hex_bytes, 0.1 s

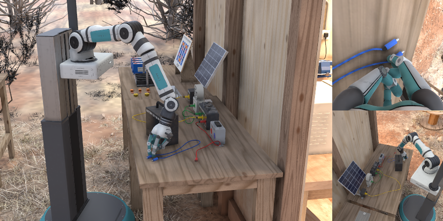R -62 884 1870, -33 91 -25, -80 -13 59, 36, tips 0 32 91, 11 -4 149, 10 15 151, -16 22 108, 18 6 106. Base. Camera 897, 0 33 94, 100 1 0

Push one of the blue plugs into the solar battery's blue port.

83880E7BE80A7FB815DF3800800800800800800800800800800800800800800800800800800
